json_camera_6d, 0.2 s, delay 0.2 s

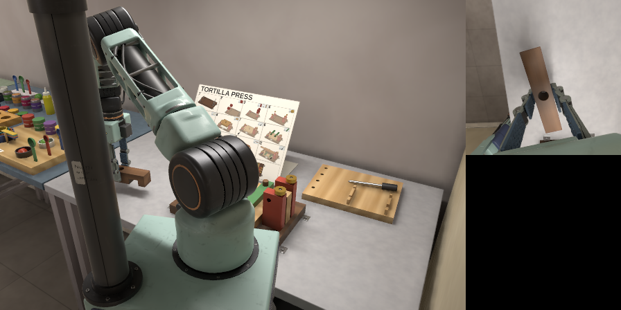R -354 51 1182, 0 89 46, 32 -43 84, 39. Base. Camera 1500, 0 -89 -45
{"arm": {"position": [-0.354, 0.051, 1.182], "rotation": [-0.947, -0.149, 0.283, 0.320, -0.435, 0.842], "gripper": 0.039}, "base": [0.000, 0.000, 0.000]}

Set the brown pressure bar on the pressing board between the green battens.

{"arm": {"position": [-0.299, 0.012, 1.139], "rotation": [-0.935, -0.162, 0.314, 0.353, -0.426, 0.833], "gripper": 0.000}, "base": [0.000, 0.000, 0.000]}
